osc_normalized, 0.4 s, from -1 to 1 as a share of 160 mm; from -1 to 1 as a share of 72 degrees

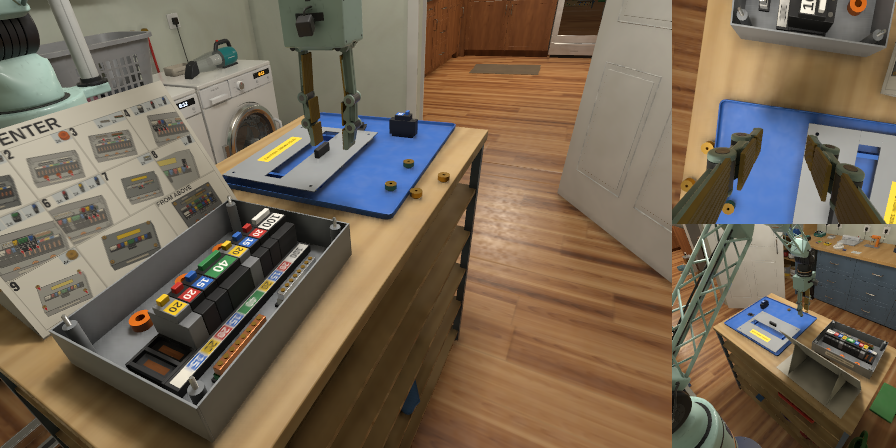R 899 140 1034, 0 -1 -100, -100 -6 0, 60. Base. Camera 1305 -487 1312, -46 69 -55, 86 51 -9

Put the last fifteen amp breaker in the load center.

[-0.005, 0.598, 0.003, 0.000, 0.000, 0.000, 0.32, 0.000, 0.000, 0.000]
